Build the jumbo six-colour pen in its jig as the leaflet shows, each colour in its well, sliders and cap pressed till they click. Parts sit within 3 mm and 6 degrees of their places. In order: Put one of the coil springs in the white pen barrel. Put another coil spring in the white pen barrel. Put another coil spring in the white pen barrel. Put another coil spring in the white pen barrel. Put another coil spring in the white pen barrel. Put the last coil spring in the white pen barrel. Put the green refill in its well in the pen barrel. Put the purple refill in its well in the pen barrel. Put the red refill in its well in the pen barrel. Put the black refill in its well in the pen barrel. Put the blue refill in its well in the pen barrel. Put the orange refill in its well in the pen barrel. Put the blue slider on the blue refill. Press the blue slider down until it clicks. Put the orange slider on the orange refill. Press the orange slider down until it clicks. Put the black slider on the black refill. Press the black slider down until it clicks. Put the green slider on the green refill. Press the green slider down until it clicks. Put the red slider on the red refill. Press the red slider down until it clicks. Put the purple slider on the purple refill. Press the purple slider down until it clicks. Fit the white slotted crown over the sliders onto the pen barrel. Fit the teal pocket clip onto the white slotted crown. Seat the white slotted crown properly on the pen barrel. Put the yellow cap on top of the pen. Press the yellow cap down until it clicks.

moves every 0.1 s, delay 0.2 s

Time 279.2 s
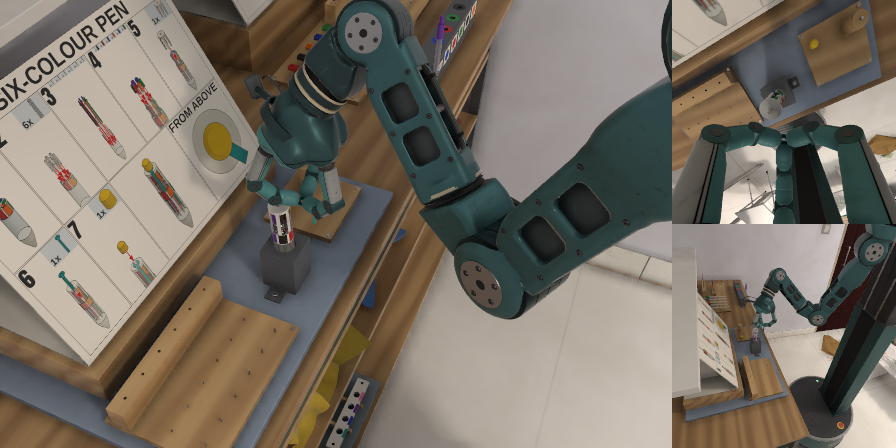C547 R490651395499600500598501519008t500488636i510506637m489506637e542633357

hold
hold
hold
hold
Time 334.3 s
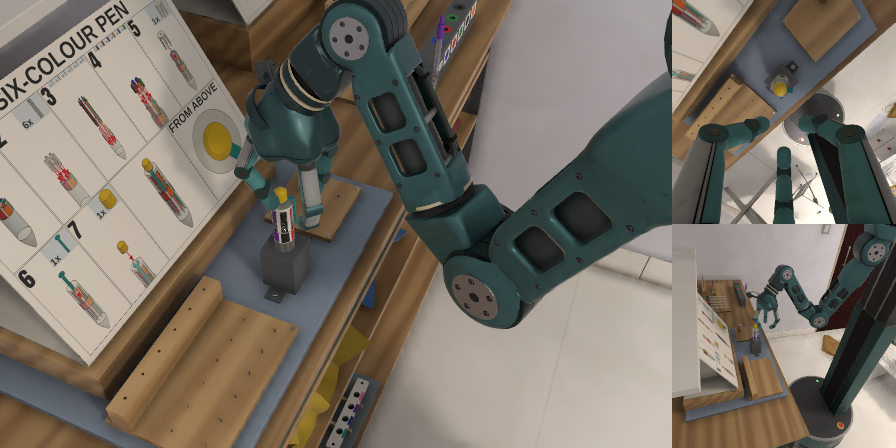C547 R489644388500600500599500486040t500472652i525514653m476514652e541633353

R498500505499499500500t500504500i495497500m504498500
R495501510499497500500
R492502515499494500500t500504500m504498500
R491502519498492500500t500504500i496498499m504498500
R491502520498492500500t500503499i495497498m504498499
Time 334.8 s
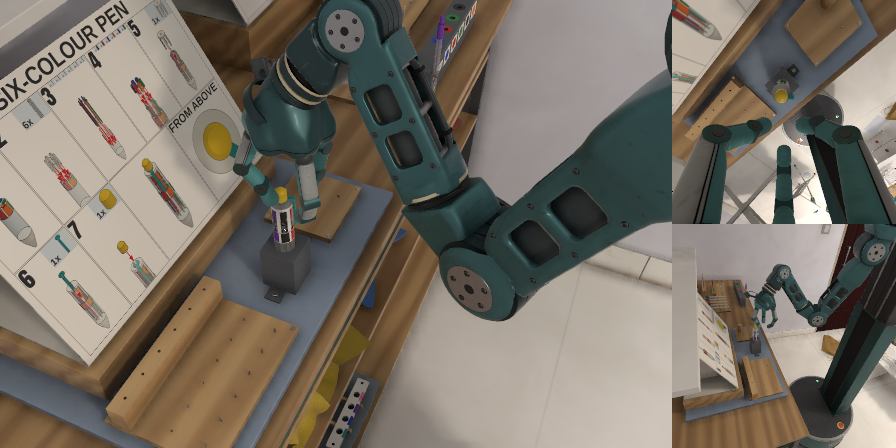C547 R488645390500600499599500489033t500475652i521512653m479512652e540633355

R491502518498493500500t500511495i485491492m514492493
R494504512499495500500t500501500i498499500m502499500
R497507506t500507498i491495496m510494496
R499508501t500495503i508504504m494504504
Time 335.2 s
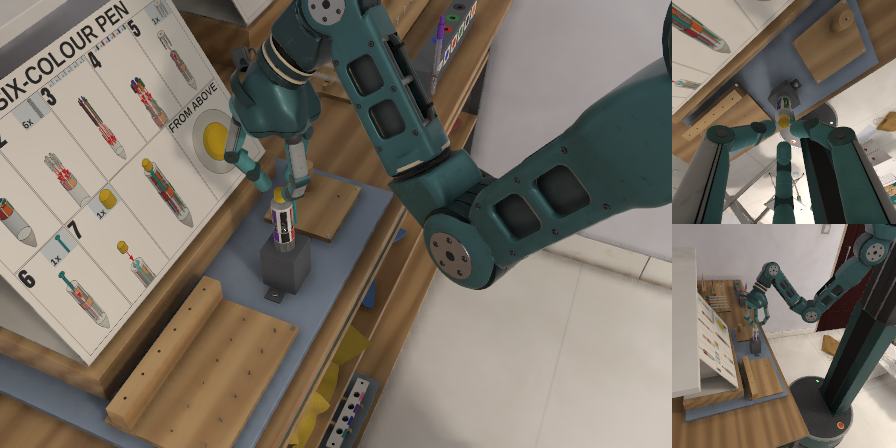C547 R484646399501600496600499501012t500483649i510506648m488507649e536629363

R500508500t500497502
R500507500t500496502
R500507500
hold
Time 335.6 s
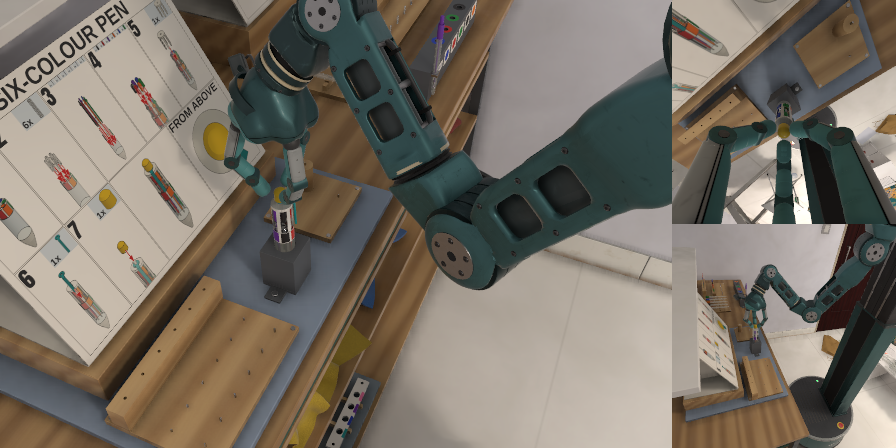C547 R483649399501600496600499501023t500479652i517510652m483510652e537629362

hold
hold
Rt500505500i496498500m505497500
hold
Rt500505500
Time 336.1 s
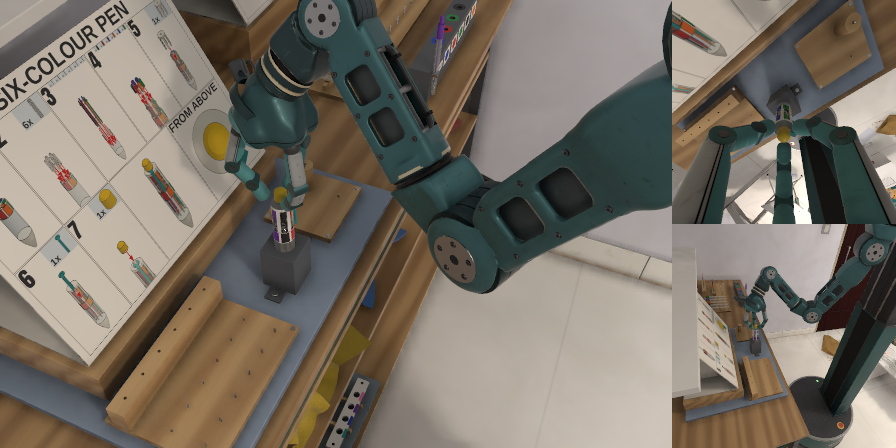C547 R483650399501600496600499501024t500480652i518510652m483510653e537630361

Rt500505500i496498500m505497500
Rt500505500i496498500m505497500
Rt500499500i496498500m501500499
Rt500502499i499499499m503498498
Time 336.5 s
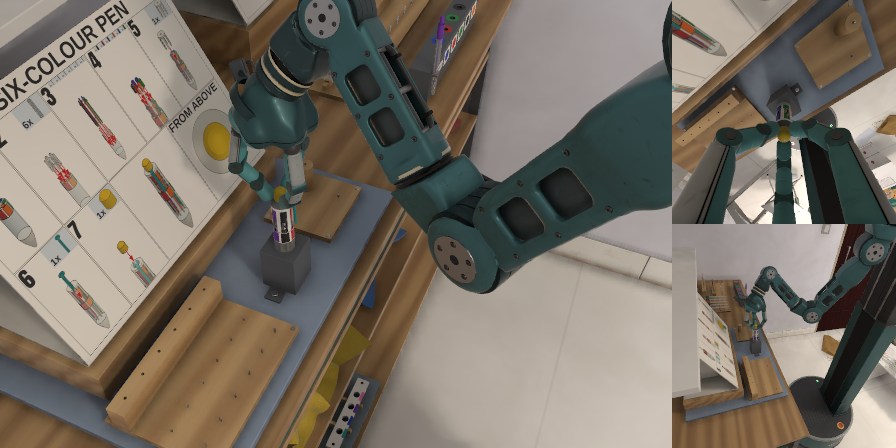C547 R483650399501600496600499501013t500486653i513508653m487507654e537630361

Rt500512494i487492492m516491490
Rt500522488i476486483m527485482
Ri477487484
Rt500519489
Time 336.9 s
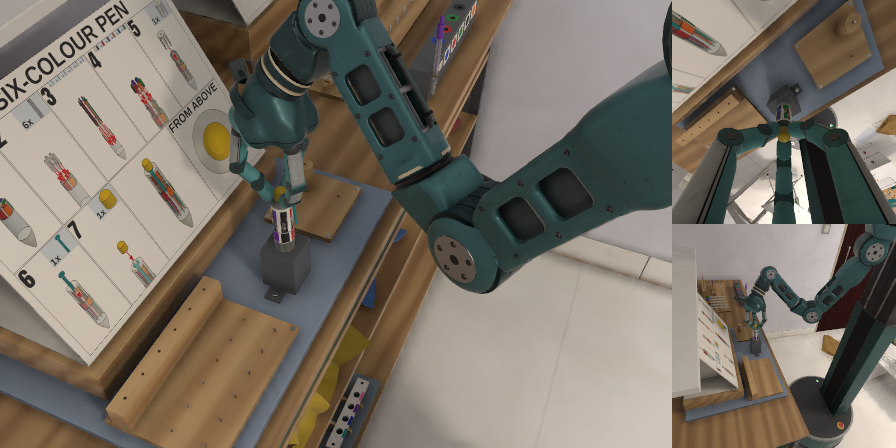C547 R483650399501600496600499501011t500487652i512507652m488507653e537630361

hold
hold
hold
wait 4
R500502499
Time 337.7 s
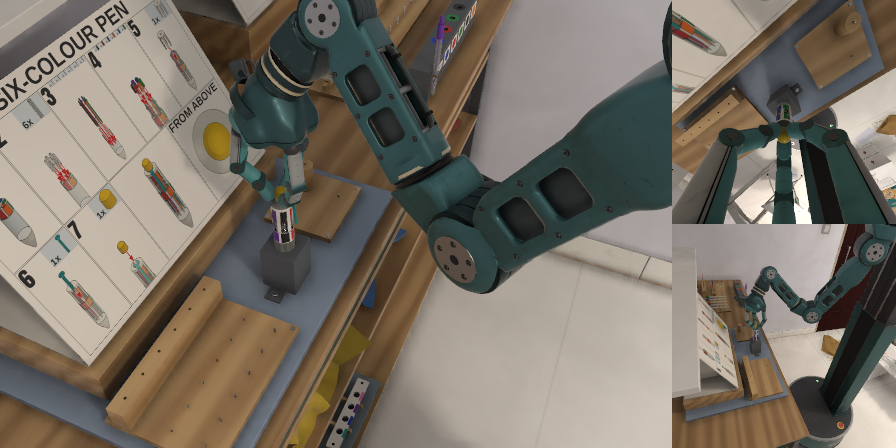C547 R483650399501600496600499501009t500487652i511506651m488507652e537630361

R500504499
R500504499
R501505500t500520489i477487484m526484481
R500505500500499500500t500522487i475486482m529482478
R500506500t500524485i472484479m532481474
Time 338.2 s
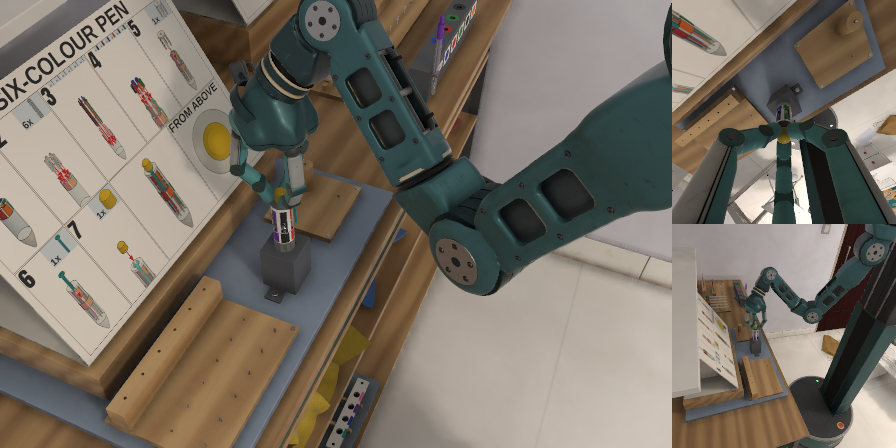C547 R483651399500600496600500501009t500488652i511506651m488507652e538630361

R500506500499498500500t500525483i471484477m533480472
R500506500t500525484m533480472
R500507500500498499500
R500508500
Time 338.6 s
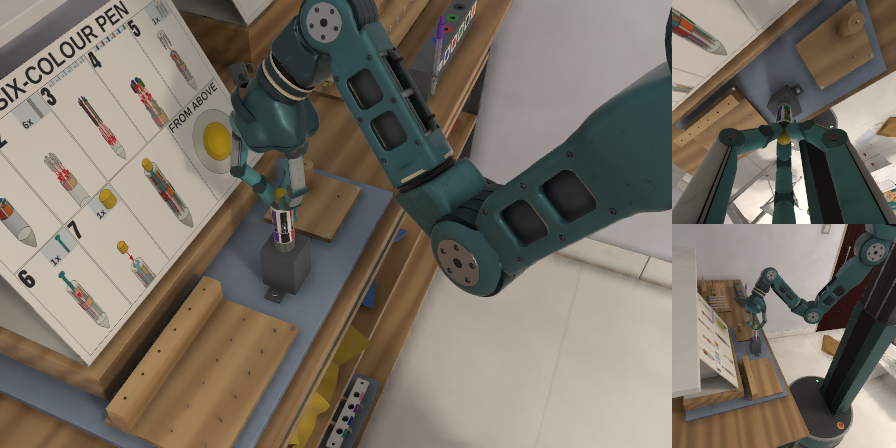C547 R483652399500600496600500503008t500488651i510506651m488507652e538630361

hold
hold
hold
Ri472485478
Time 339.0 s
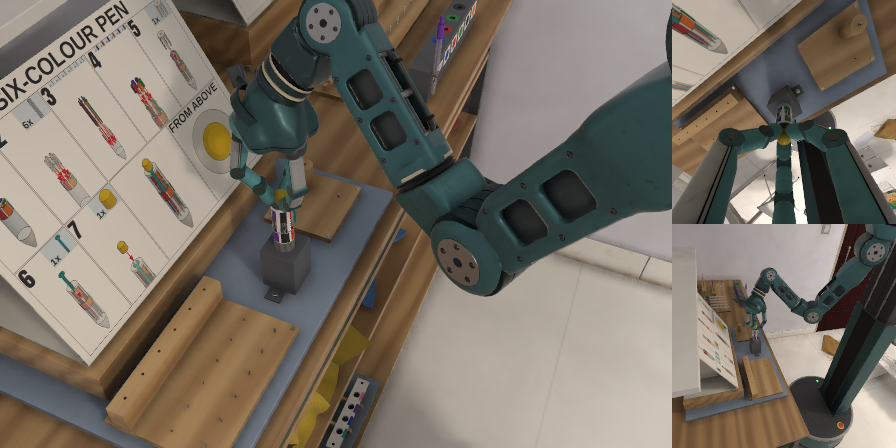C547 R483652399500600497600500505008t500489651i510506650m488507652e538630361

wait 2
R501504500t499525484i471485478m534479472
R501503500t499525484i471485477m534479471
R500502500t499525484i471485477m534479471
R500500500t499519488i477488484m527483480
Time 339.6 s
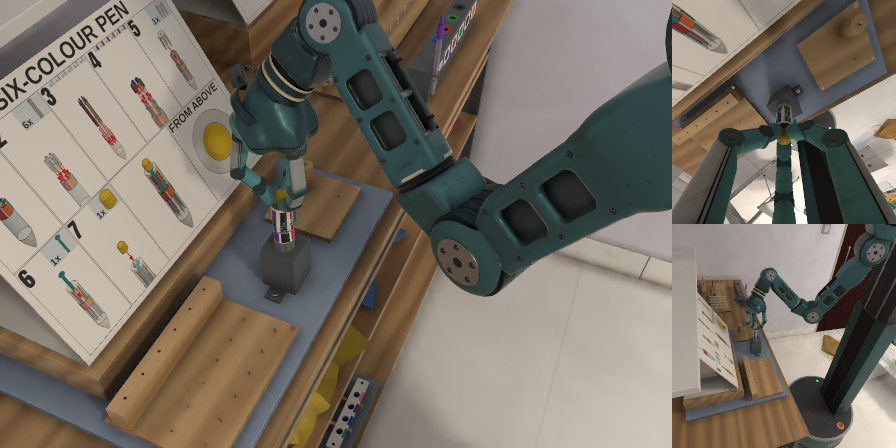C547 R483652399500600497600500505008t500488651i510506650m488507652e538630361

Rt500507497i491496496m510494495
Rt500499500i500500501m499500500
Rt500499500i501500500
Rt500499499i501501499m499501499
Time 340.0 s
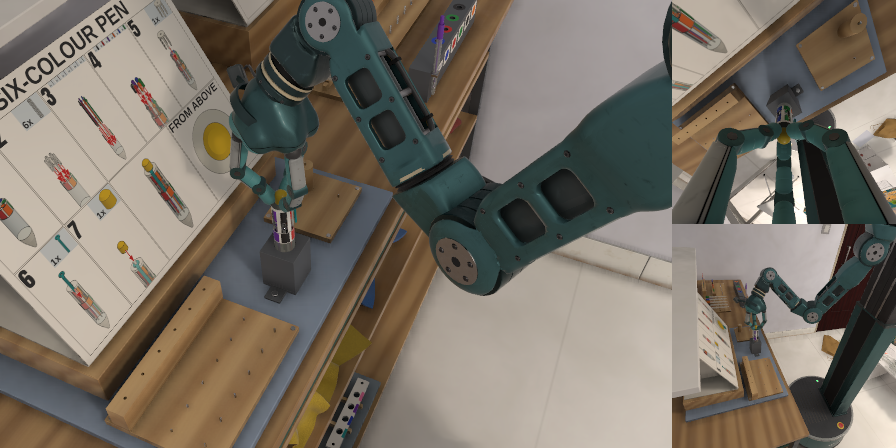C547 R483652399501600496600500505010t500487652i511506651m488507653e538630361

Rt500499499i502501499m499501499
Rt500495500i505503500m495503500
Rt500492501i508504501m493504500
Ri506503501m495503500
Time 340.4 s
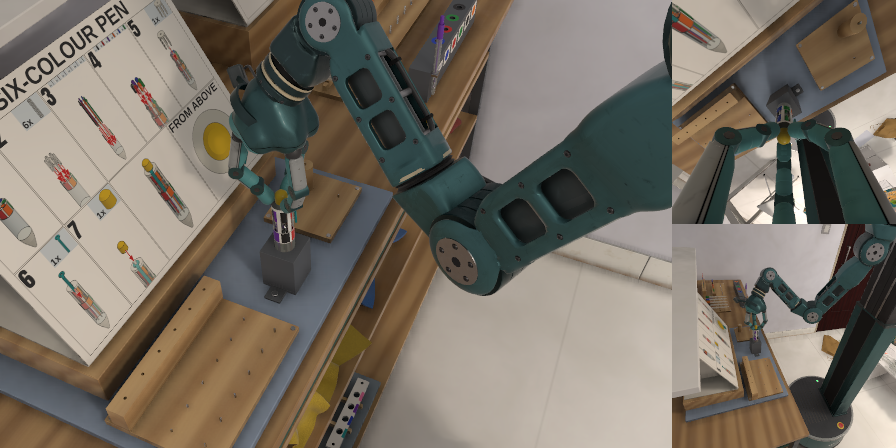C547 R483652399501600496600499505016t500484651i513508651m485509652e538630361

Ri503502501m498501500
R500499500t500497500i503502501m498501500
R500496500t500493500i506504501m494503500
R500492500
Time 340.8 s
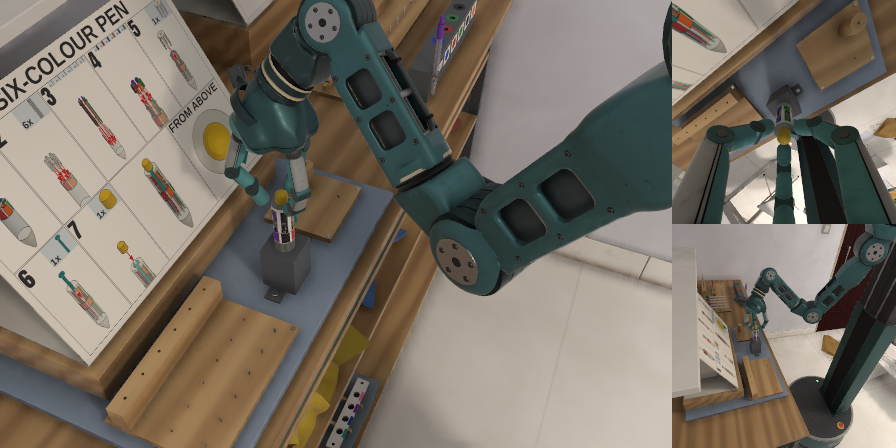C547 R483652399501600496600499505029t500477652i519511652m480511652e538630361

R500488500501500500500
R500486500502500501500
R500487499502500500500
R500490499502500500500
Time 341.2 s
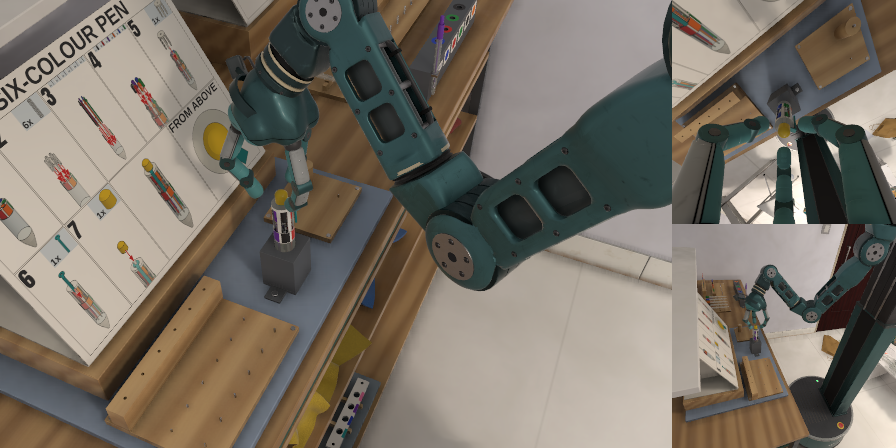C547 R483647399500600498600500505041t500471652i525514653m475515652e537629362

R500495499
hold
hold
R500500500
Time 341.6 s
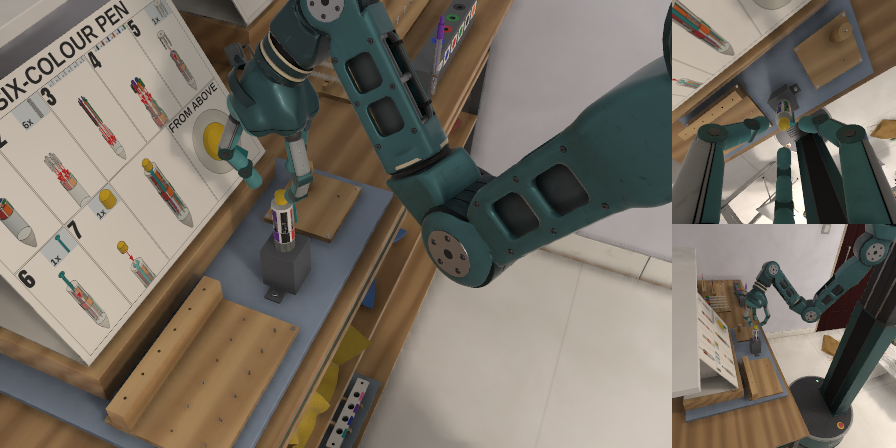C547 R484645399500600499600500505042t500471652i525514653m475515652e536629362

hold
hold
Rt500505500i495497500m504497500
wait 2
Rt500505500i495497500m504497500
Ri495497500m504497500
Rt500504500i495497500m504497500
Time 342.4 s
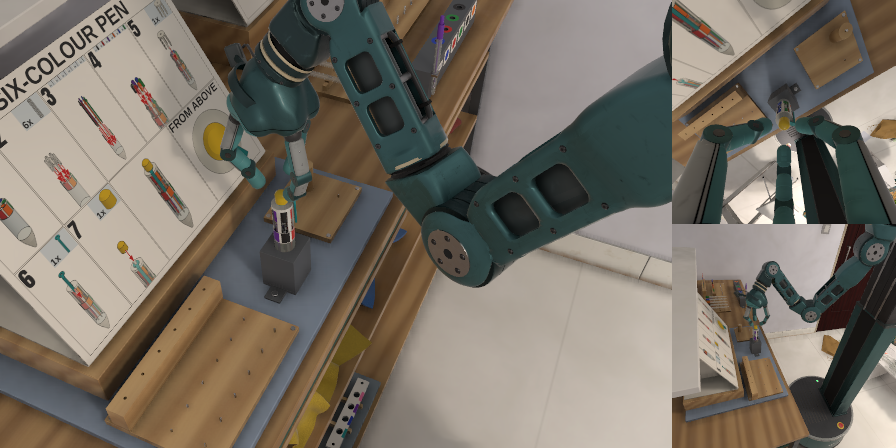C547 R483645399500600499600500505032t500476652i520512653m478512652e536629362

Rt500505500i495497500m505497500
Ri495497500m505497500
Rt500505500i495497500m505497500
Rt500505500i495497500m505497500
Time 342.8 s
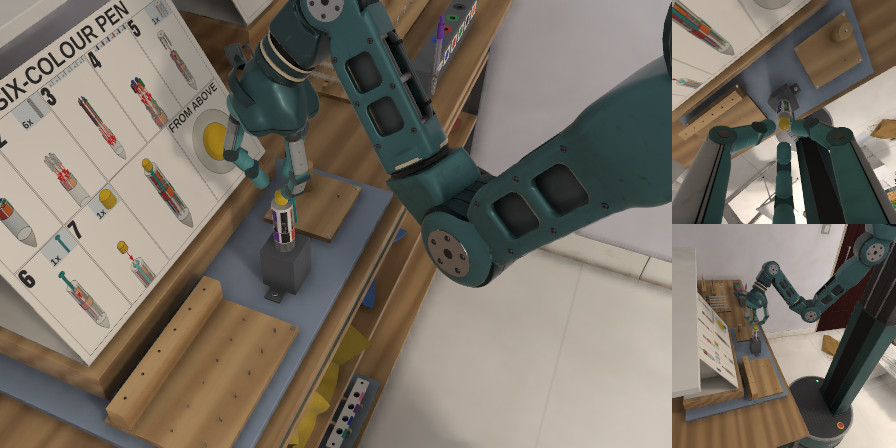C547 R483645399500600499600500505020t500481652i515509653m483510653e536629362

Rt500505500i495497500m505497500
Rt500505500i495497499m505497499
Rt500505500i494497499m505497499
Rt500505500m505497500
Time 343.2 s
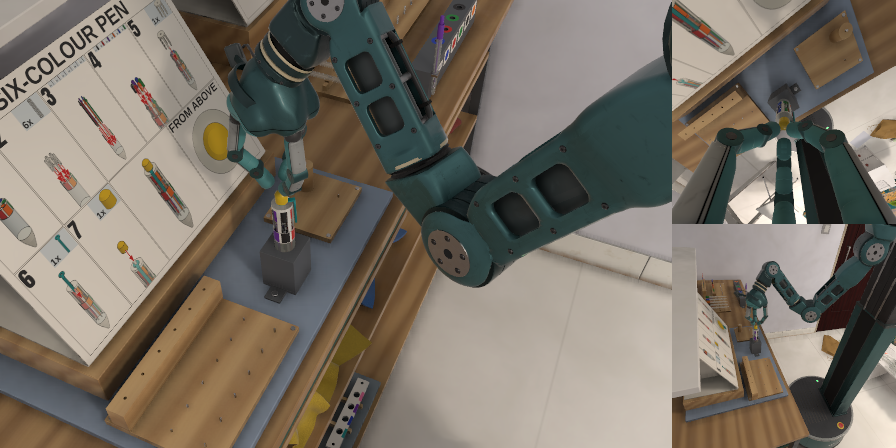C547 R483645399500600499600500505008t500487652i509505653m489506653e536629362

Rt500505500
Rt500505500m504497500
Rt500505498i493496497m505497497
R500502500499500500500t500505497m506496496
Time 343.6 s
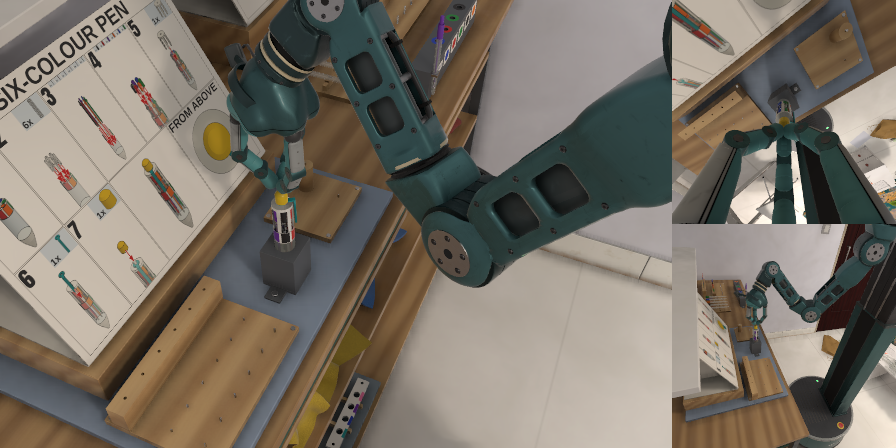C547 R484645399500600499600500505000t500491653i507504653m492504654e536629362

R500504500498500500500t500505497
R500504501498500500500
R501503501i493496496
hold
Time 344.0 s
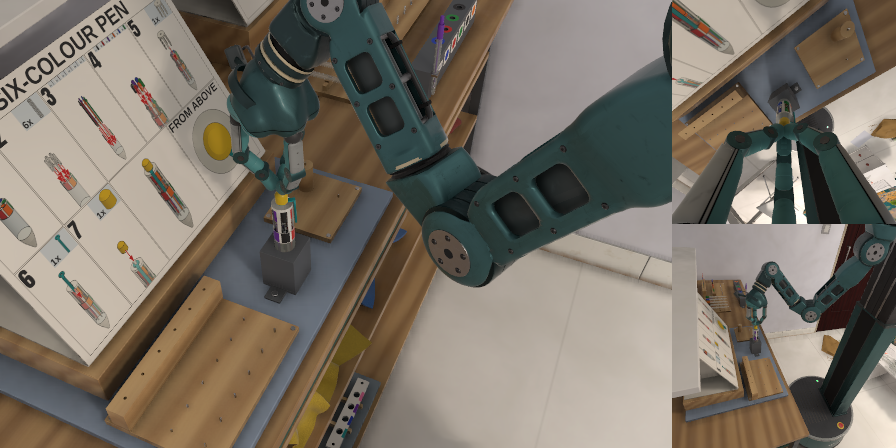C547 R483646399500600498600500505000t500492653i506504654m493504653e536629363

hold
hold
R500502499
R500505500
R500506500
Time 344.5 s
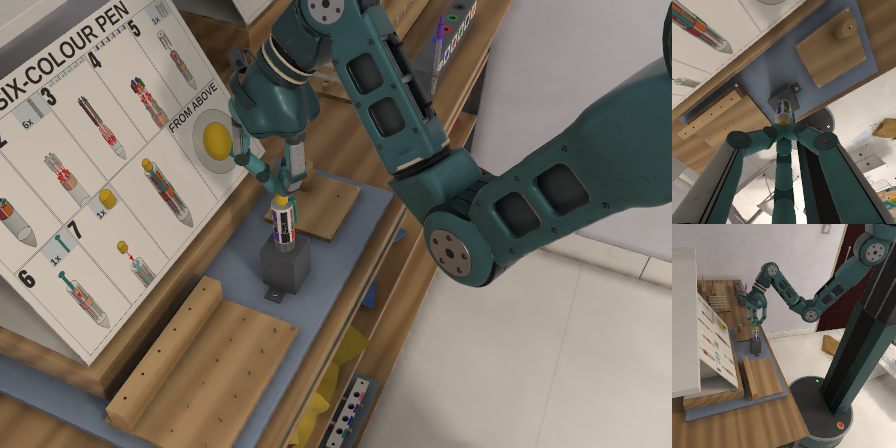C547 R484646399500600497600500505000t500492653i506504653m493504653e536629362

R500506500i494496497
R500508499t500507496i490494494m509495495
R500510499
R500512500
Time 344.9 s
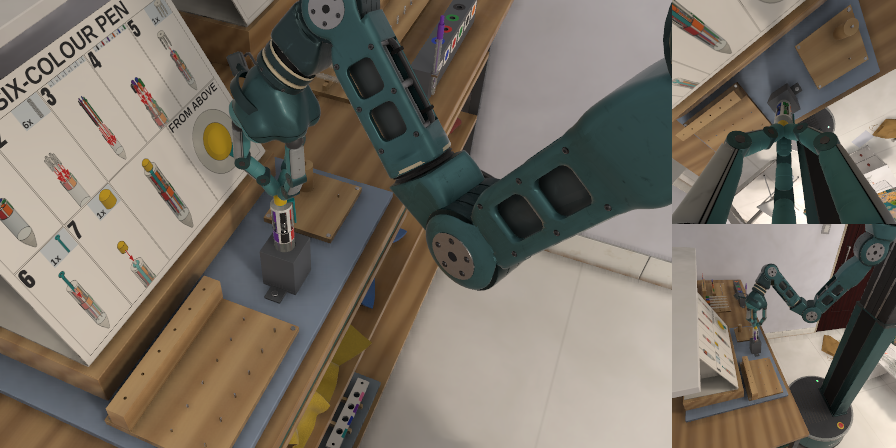C547 R484648399500600497600500504000t500492653i506504653m493504653e537629362

R500513500
hold
hold
hold
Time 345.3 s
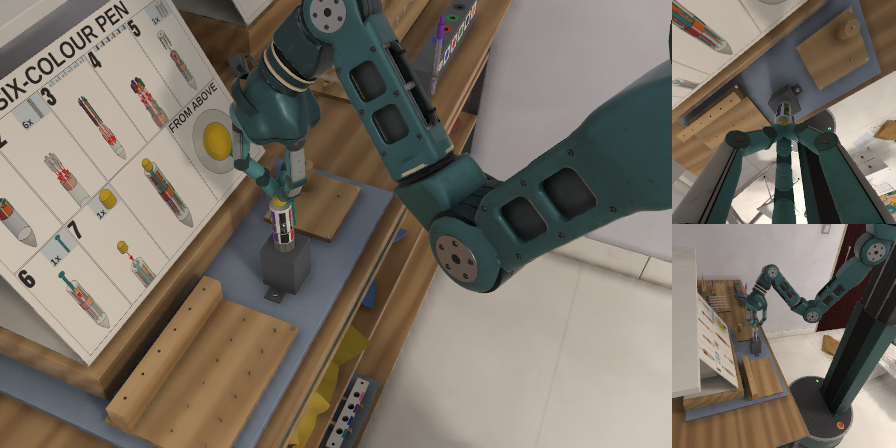C547 R483648399499600498600501505000t500492652i506504653m492505653e537629361

hold
hold
hold
hold
hold
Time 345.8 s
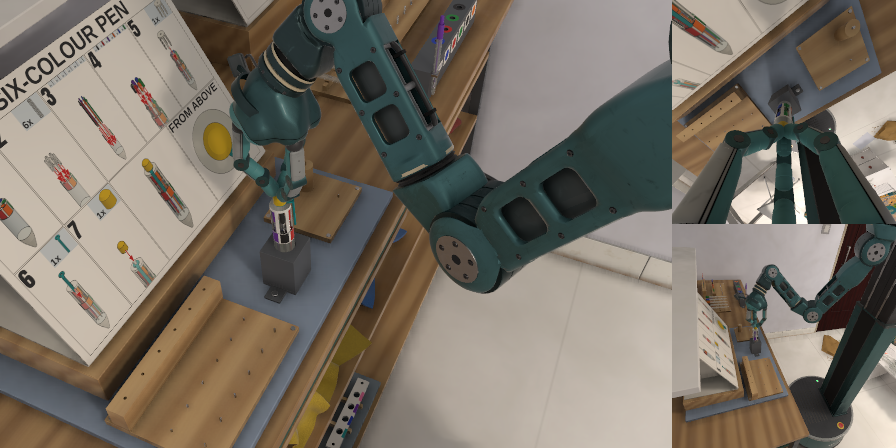C547 R483648399499600498600501505000t500492652i506504653m492505653e537630361

hold
hold
hold
hold
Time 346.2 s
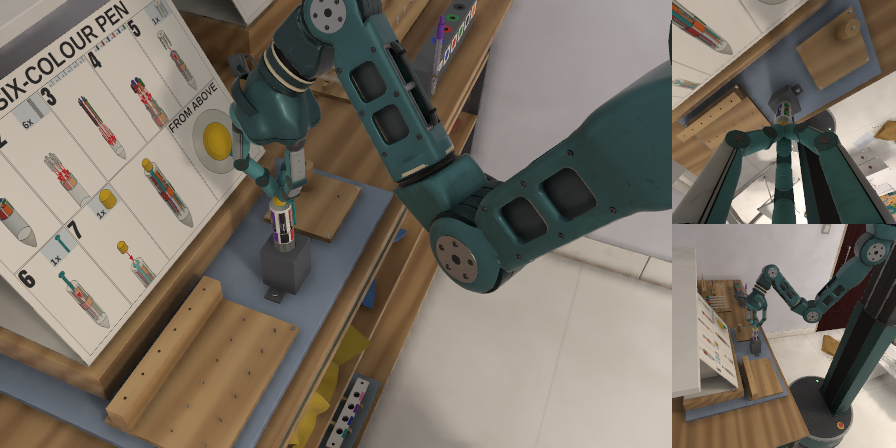C547 R483648399499600498600501505000t500492652i506504653m492505653e537630361

hold
hold
hold
hold
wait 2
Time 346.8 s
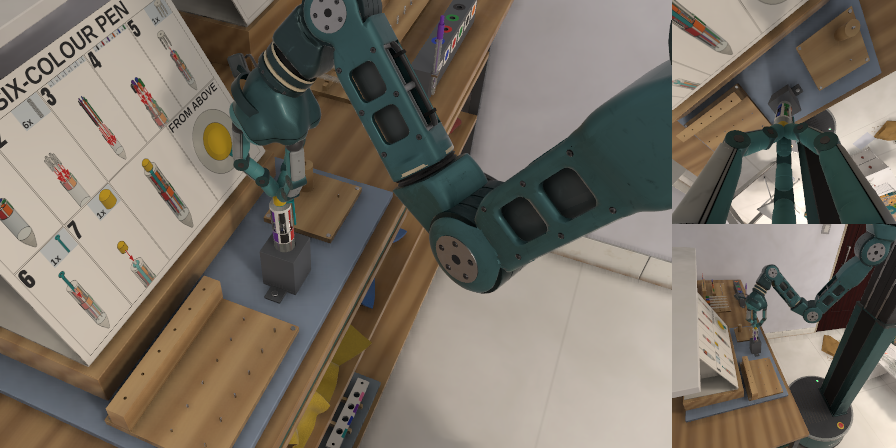C547 R483648399499600498600501505000t500492652i506504653m492505653e537630361

hold
hold
hold
R501514499
R501516499
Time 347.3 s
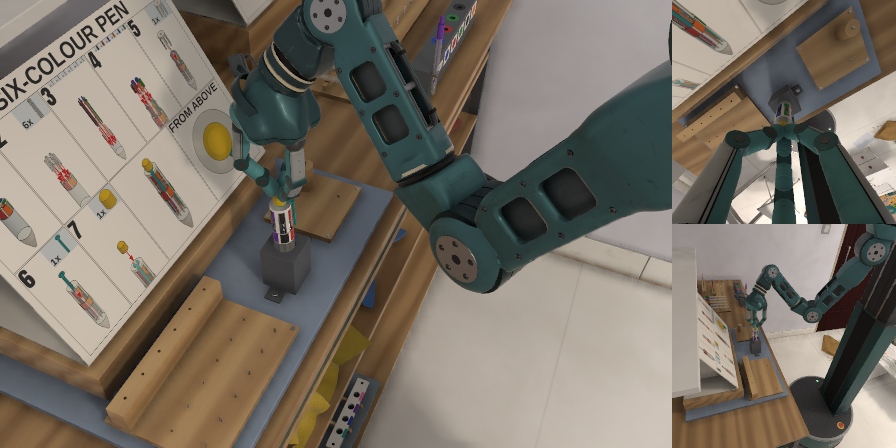C547 R483648399499600498600501505000t500492652i506504653m492505653e537630361

R501517499
R501518499498500498500
hold
hold
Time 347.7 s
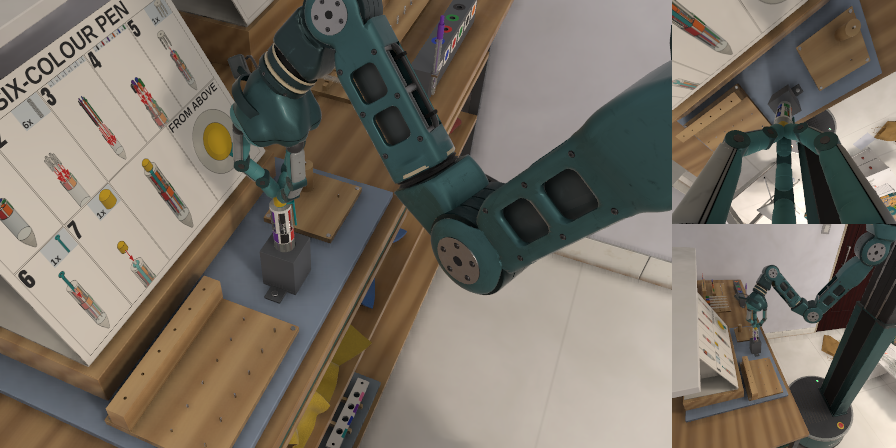C547 R483649399498600498600502505000t500492652i506504653m492505653e538630361

R501513500
R501508500
R500502500
R500496499i490494495
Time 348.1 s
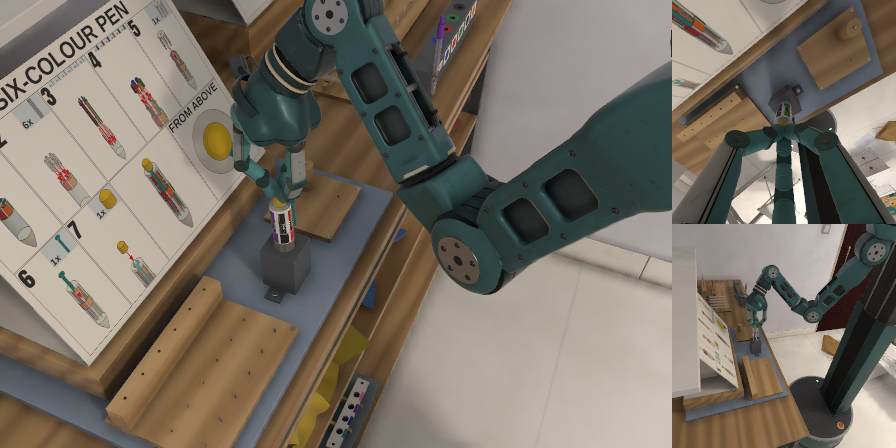C547 R484649399498600498600502505000t500492652i506504653m492505653e537630361

R499492499502502499500t500502499i495497497m504497497
R499490499503503500500t500492500i506504499m494503499
R500494499502502500500t500485500i513508499m488507499
R500498499501501500500t500486500i513508499m488507500
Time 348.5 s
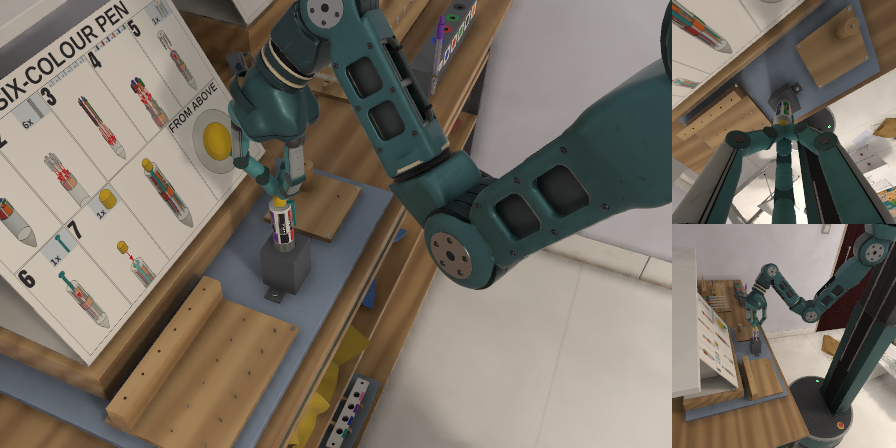C547 R483647399500600498600500503000t500492652i506504653m493504653e536629362

hold
hold
hold
R500500500
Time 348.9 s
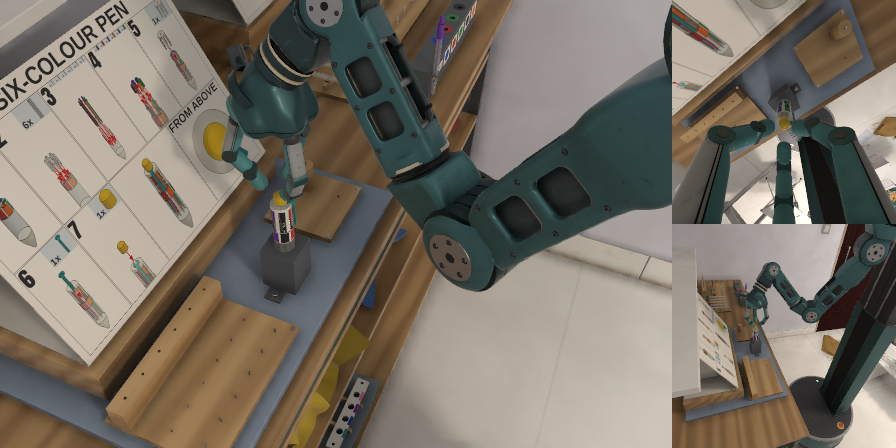C547 R483645398500600500600500501028t500478652i519511652m481511652e536629362

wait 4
R500501501
hold
hold
hold
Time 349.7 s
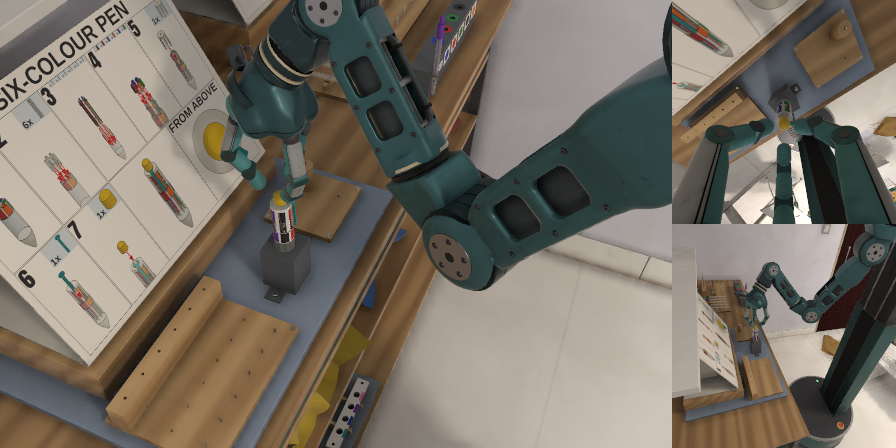C547 R483645399500600500600500501029t500477652i520511652m480511653e536629362

R500504500t500501500i499500500m501500499
R500508500499499500500t500503499i496498499m505497498
R500510501498498499500t500502500i499499500m502499500
R500511501498498499500t500501500m501499500
R499510501499498500500t500504499i496497498m504498498
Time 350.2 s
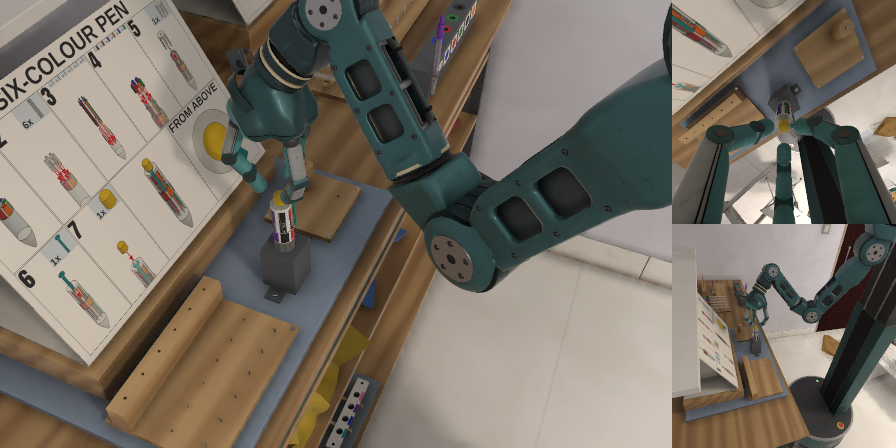C547 R483647399500600499600500502027t500478652i519511652m481511652e537629361

R499509500499498500500t500499500i501500500m500500501
R500505500t500502499i496498499m504498499
Rt500500501i501501502m499501502
Rt500501500i499500500m501499499
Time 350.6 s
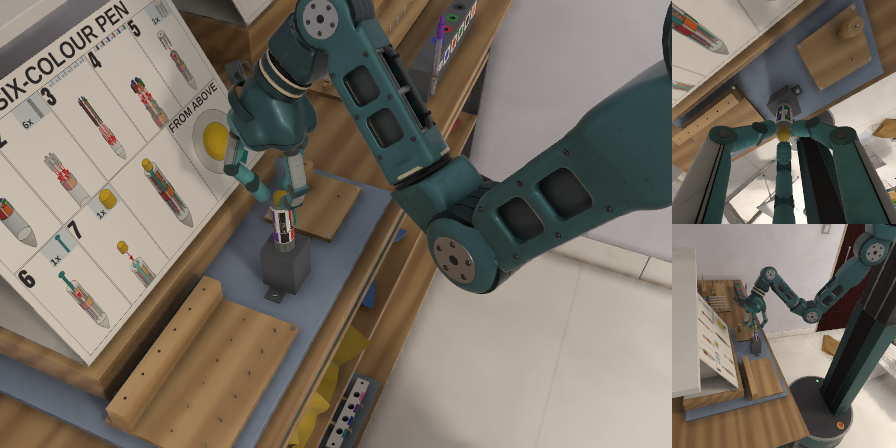C547 R483651399501600497600499505021t500481651i516509651m485509651e537630361

Rt500504499i495497498m505497498
Rt500503500i497498500m503498500
Rt500503501i498499501m502499501
Rt500502501i499499502m497502501
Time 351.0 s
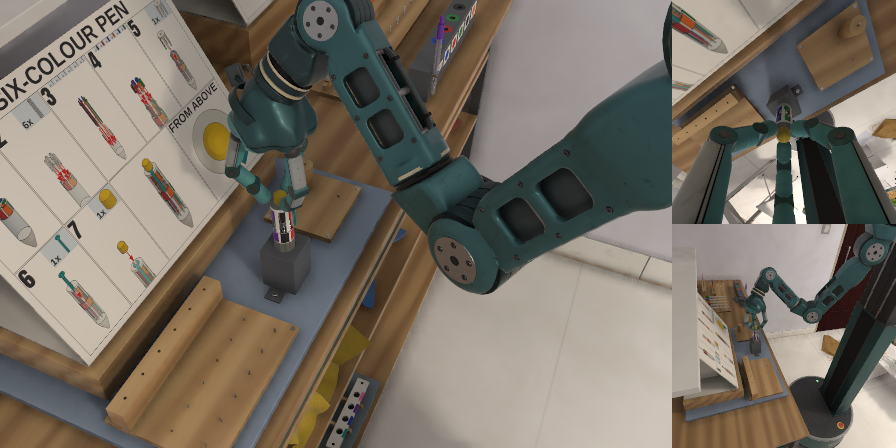C547 R483652399501600497600499505015t500483651i513508651m487508651e537630361

Rt500503501i497498501
Rt500505500i496498500
Rt500505500i495497500
Rt500502499i497498498m502499499
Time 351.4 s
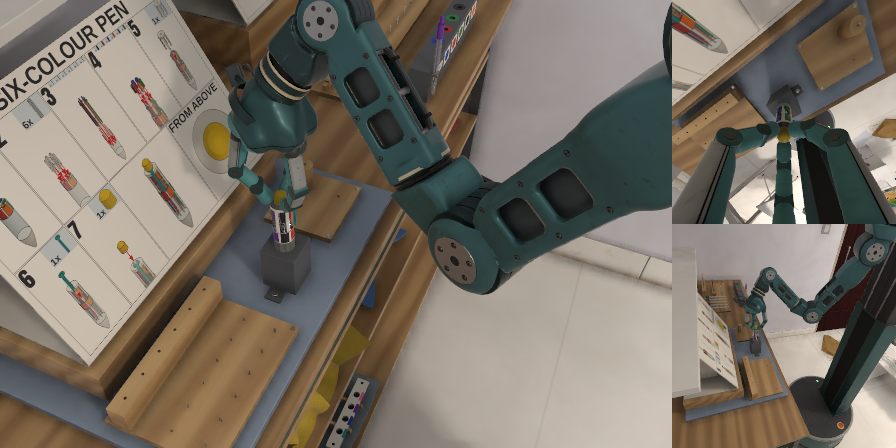C547 R483652399501600497600499505014t500486653i512507653m484509652e537630361

Rt500504498i493496496m506496498
R500501500t500503498i494497496m505497498
Rt500504497i494496496m505497498
Rt500505497i493496496m506497497
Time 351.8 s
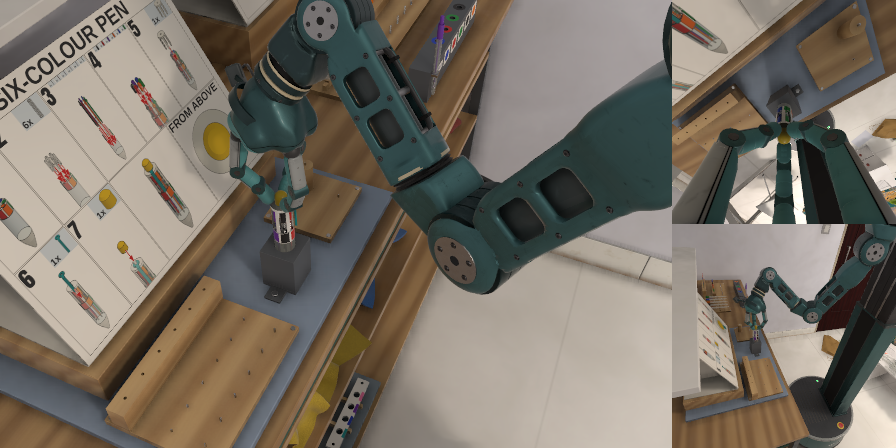C547 R483652399501600497600499505012t500487653i511506653m485509652e537630361

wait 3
R500499500
R500498500
R500497500
hold
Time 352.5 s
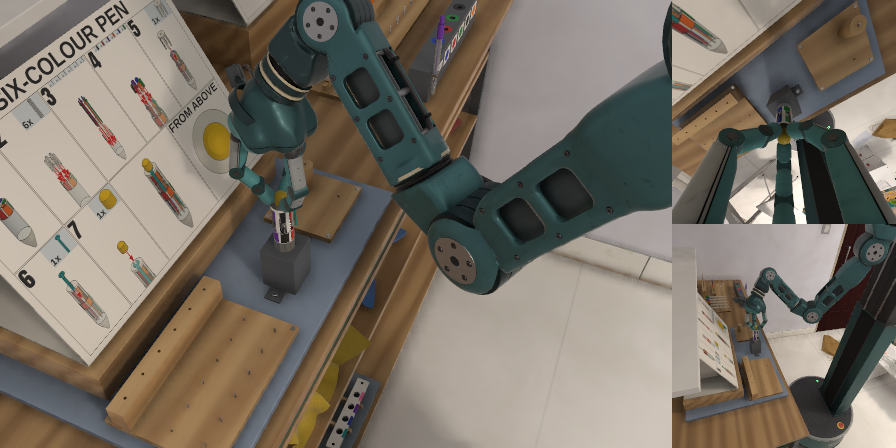C547 R483652399501600497600499505011t500488652i511506652m485508652e537630361

hold
hold
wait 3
R500499499501503500500i493495496
R501499498502505501500
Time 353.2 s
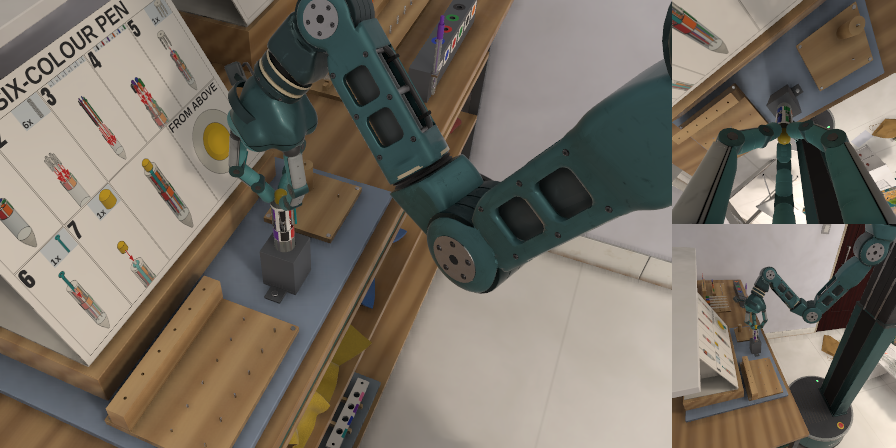C547 R483651399501600497600499505011t500488652i511506652m485508652e537630361

R501500498502505501500
R501501498502504500500
R500502499i493495496m506497497
R500503500t500503498i495496497m505498498
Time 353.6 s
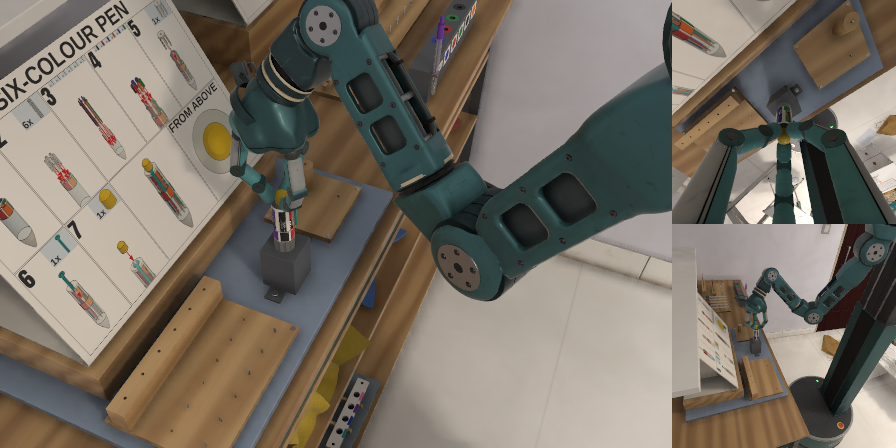C547 R483651398500600499600500498011t500488652i511506652m485508652e538631359

Rt500501499i498499499m502499499
Rt500499500i501500500m499500500
Rt500499500i501501500m499501500
Rt500498500i502501500m498501500
Rt500497500i502501500m498501500
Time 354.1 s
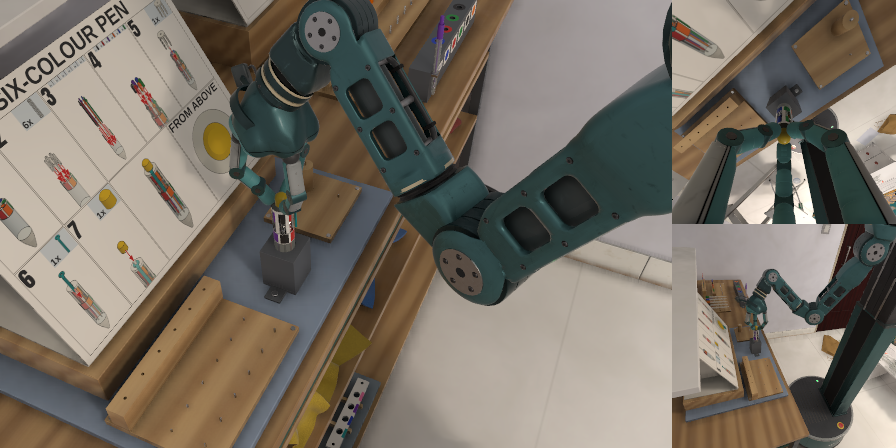C547 R483652398500600500600500498014t500486652i512507653m484509652e539631359

Rt500493500i506504500m495503500
Rt500489501i510506500m491505501
Rm493504501
Rm496502500
hold
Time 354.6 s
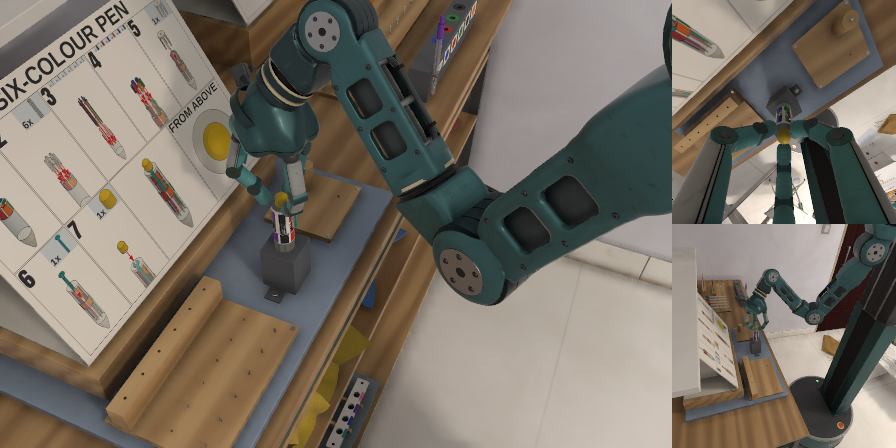C547 R483652398500600500600500498030t500477652i519511652m478512652e539631359

Rt500499500m501500500
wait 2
R500502499500499500500
R500504499500497500500
R500505499
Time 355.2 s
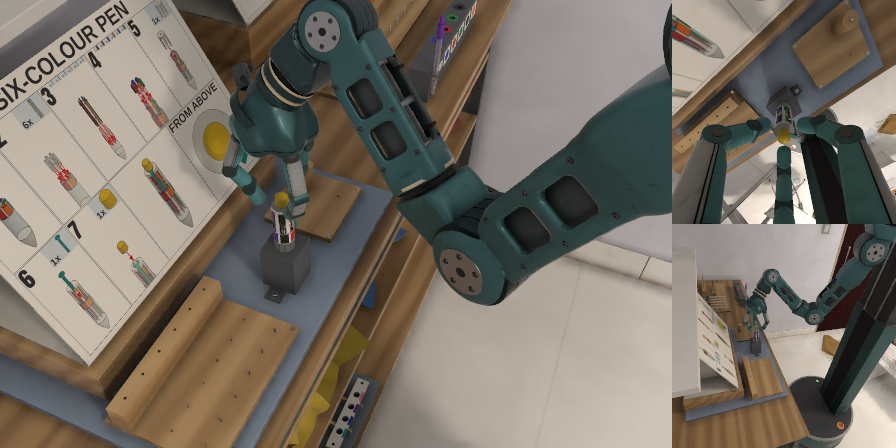C547 R483652398500600500600500498037t500474653i523513652m477513652e539631359

R501506500500498500500
R501506500
R500504500
hold
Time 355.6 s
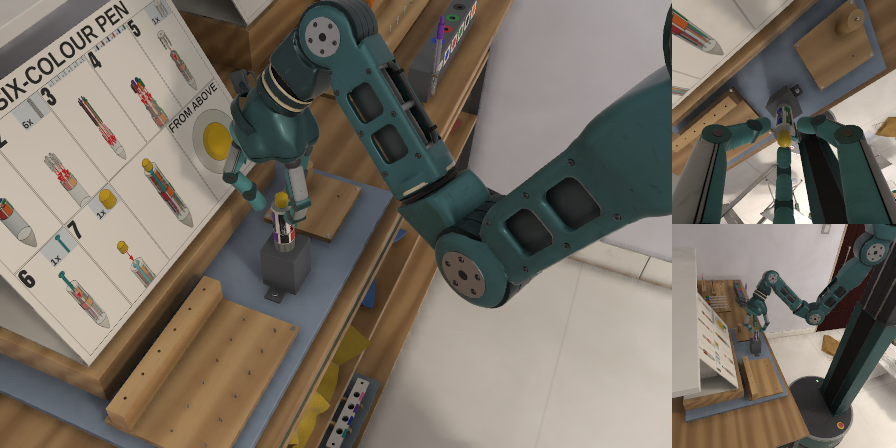C547 R484654398500600500600500502037t500474653i523513652m477513652e540632358

hold
Rt500503500i498499500m502499500
Rt500506500i496498500m504498500
hold
Rt500506500i496497500m504498500
